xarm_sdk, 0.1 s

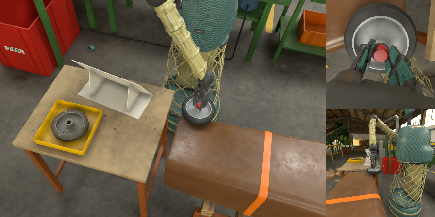R 564 85 77, -1 0 -100, -56 -83 1, 35. Base. Camera 1569 56 1400, -57 -10 -82, -22 98 3
arm.set_servo_cartesian([563.5, 84.8, 76.9, 179.6, 0.3, -34.3])
arm.set_gripper_position(265)
base.move(0.0, 0.0, 0.0)

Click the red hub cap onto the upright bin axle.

arm.set_servo_cartesian([563.7, 84.8, 80.6, 179.6, 0.3, -34.3])
arm.set_gripper_position(503)
base.move(0.2, 0.0, 0.0)
